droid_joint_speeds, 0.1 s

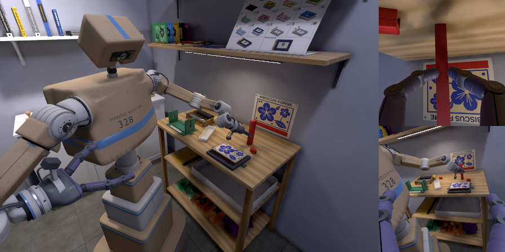R joints -9 57 54 115 -84 60 158, 263 -320 335, 20 98 -7, 95 -21 -24, 126, tips 0 -74 146, 0 74 147. L joints 55 31 -52 78 -54 -88 43, 574 411 86, 54 62 -57, -75 66 0, 11, tips 0 16 142, 0 -12 142. Torso joints 498. Base. Camera 597 -592 634, -33 82 -46, 93 37 -1

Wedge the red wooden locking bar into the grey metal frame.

[0.00, 0.00, 0.00, 0.00, 0.00, 0.00, 0.00, 0.00, 0.000, 0.000, 0.000, 0.000, 0.000, 0.000, 0.11, 0.04, -0.16, -0.12, 0.10, 0.16, -0.03, 0.72, 0.000, 0.000, 0.000, 0.000, 0.000, 0.000, 0.000, 0.000, 0.000, 0.00]
